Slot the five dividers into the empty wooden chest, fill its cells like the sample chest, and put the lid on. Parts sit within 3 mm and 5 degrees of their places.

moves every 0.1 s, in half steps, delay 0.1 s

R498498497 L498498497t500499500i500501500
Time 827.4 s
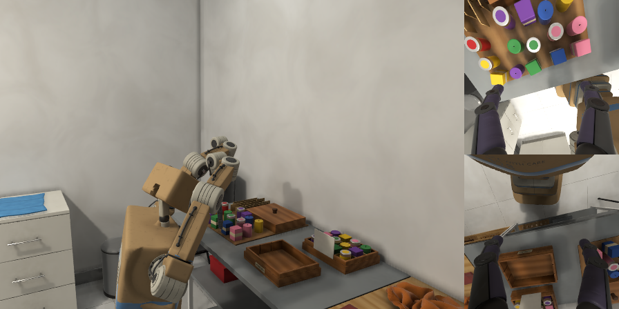C511 R486637609500600500475500597126t500426646i500574647e480597551 L485637705500600500525500403126t500575646i500426647e460594657

L498498497500512500500t500488500i500512500
L498496497500530500500
L499496498500544500500t500489500i500511500
L499496498500548500500t500493500i500511500
L498498497500538500500t500494500i500511500
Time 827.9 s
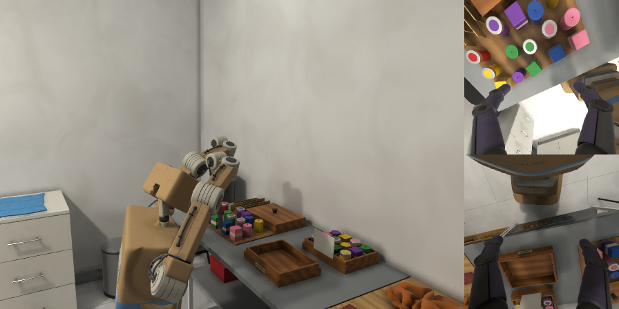C511 R486637609500600500475500597126t500426646i500574647e480597551 L485637705500600500503500400107t500562646i500439647e460594658

Lt500495500i500511500
Lt500494500i500511500
Lt500493500i500511500
Lt500493500i500511500
Lt500492500i500511500
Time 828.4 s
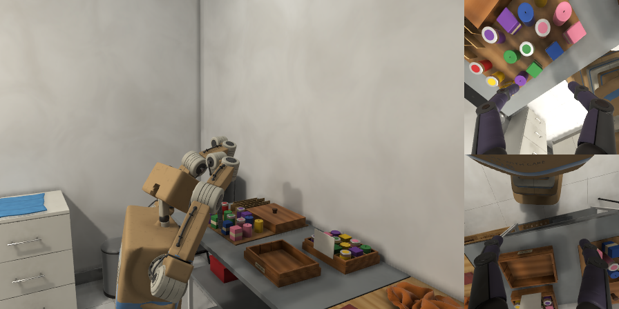C511 R486637609500600500475500597126t500426646i500574647e480597551 L485637705500600500491500400080t500552646i500455647e459593658

L498496497t500492500i500512500
L497494495t500492500i500512500
Lt500492500i500512500
Lt500492500i500513500
Lt500489500i500513500
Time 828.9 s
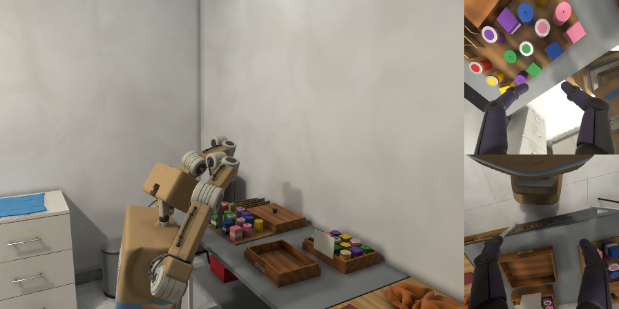C511 R486637609500600500475500597126t500426646i500574647e480597551 L484637705500600500491500400052t500540646i500472647e458593658

Lt500488500i500513500
Lt500487500i500506500
R498496497 L498494497t500487499i500506499
R498490497e502496503 L498490497t500487499i500504499e506498501
R498482497e501488502 L498482497t500497499i500504499e510494501
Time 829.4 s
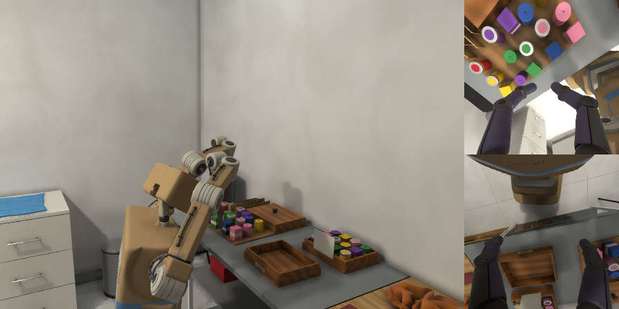C511 R486637609500600500475500597126t500426646i500574647e480597551 L484637705500600500491500400021t500522646i500485647e458593657

R498476497e499480503 L496474498502502499500t500492497i500517494e513488501
R498470497e497474502 L496468498t500496500i500501500e508480502
R498464497e494466502 L498462497t500497501e503472505
R498458497e493460500 L498456497t500499502e501466504
R495450496501500497500e492456498 L498450497t500497499i500505498e499462506
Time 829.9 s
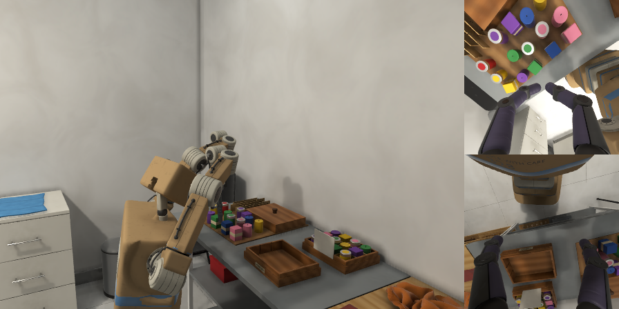C511 R486630609500600500475500597126t500426646i500574647e479590551 L484629705500600500490500401008t500514646i500490646e459588657

R492440496502500496500e490456499 L498446497t500499500i500499501e499462506
R489438495502500496500e490456499 L499446498t500495498i500507498e499462503
R489442495502500496500e491458501 L498450497t500500501i500496502e501464504
R489448495e491458501 L499454498e501464504
R489450495501500497500e491458501 L499456498e499462506
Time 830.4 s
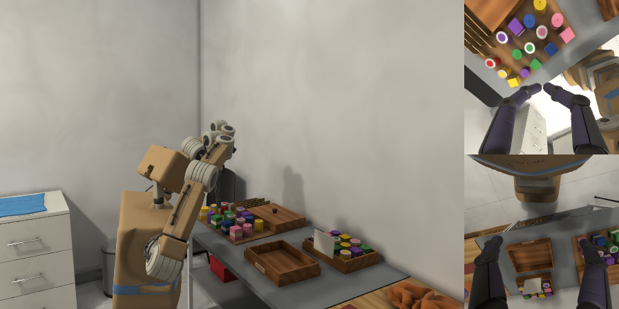C511 R484615608503600501475500597126t500426646i500574647e475578550 L484616705500600500490500401003t500511645i500492646e458577657

R491450494499500496500e491456501 L498456497e499462506
R489448495e491456501 L498454497i500499500e501462504
R491450494502500496500e493456500 L498456497e502462506
R492452496e493458500 L498456497e502462506
R492452496501500497500e493456500 L499456496e501462504
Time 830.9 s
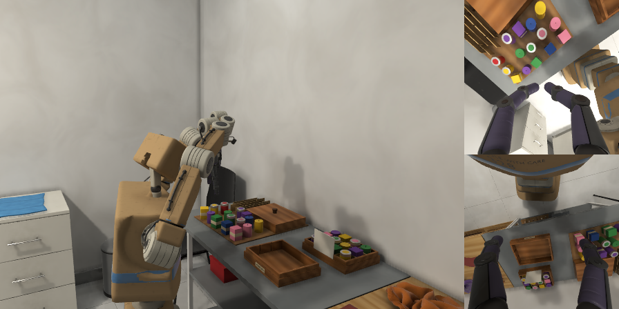C511 R482602608506600502475500597126t500426646i500574647e472566549 L484605705500600500490500401008t500513646i500488647e457566657

R491450494501500497500e494458502 L498454497e501462504
R491450494e496458501 L499454498e502462506
R492450496501500497500e494456499 L499454498e502462506
R492450496501500497500e494458502 L498454497e501462504
R492450496e496458501 L498454497e501462504
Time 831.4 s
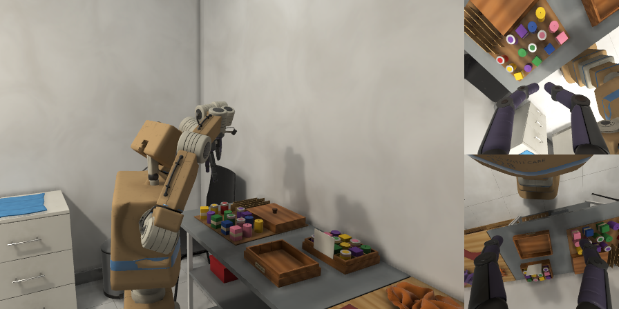C511 R480590607508600502475500597126t500426646i500574647e470554548 L484594705500600500490500401008t500513646i500488647e456555657

R492450496502500499500e496458501 L498454497e501462504
R494452494501500497500e496458501 L498458497e503464505
R494452494e496458501 L498456497e503462505
R492454496501500497500e497456502 L498456497e502460506
R492452496e497458502 L498454497e502460506
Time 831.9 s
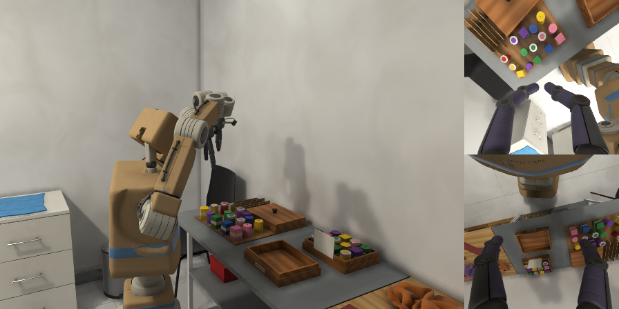C511 R479577607510600502475500597126t500426646i500574647e468542548 L484583705500600500490500401008t500513646i500488647e456545658

R495450496502500499500e497456502 L498454497e502460506
R495450496502500499500e498458501 L498452497e502462506
R495452496e498458501 L498454497e502460506
R494452494501500497500e497460502 L498454497e502462506
R494452494e497458502 L498454497e502462506
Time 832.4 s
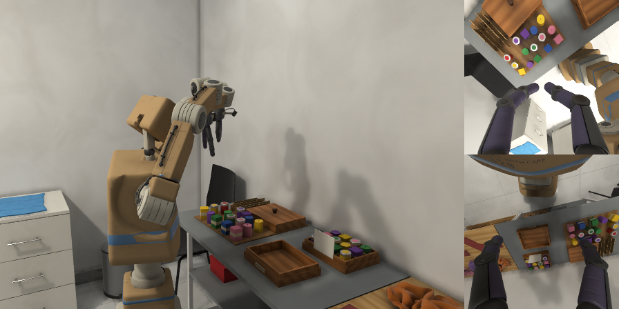C511 R478565607511599503475500597126t500426646i500574647e466530547 L484572705500600500490500401008t500513646i500488647e456534658

R494452494e498458501 L498454497e503462505
R495456496e499458503 L498458497e503462505
R495454496e499458503 L498454497e502460506
R495452496e499458503 L498452497e502460506
R495454496502500499500e499458503 L498456497e503462505
